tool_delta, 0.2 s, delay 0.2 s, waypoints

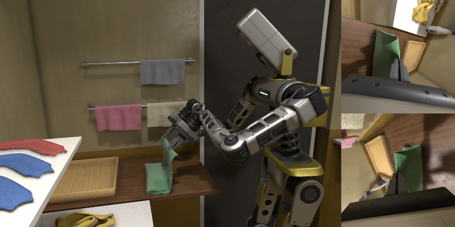R -35 388 1162, -69 71 -13, 70 70 12, 3. L -7 385 1001, -69 71 -13, -70 -70 -12, 3. Base. Camera 571, -1 23 97, 100 3 0

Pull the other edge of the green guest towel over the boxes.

R500487505500500499497 L500512505500500500497 B501500500
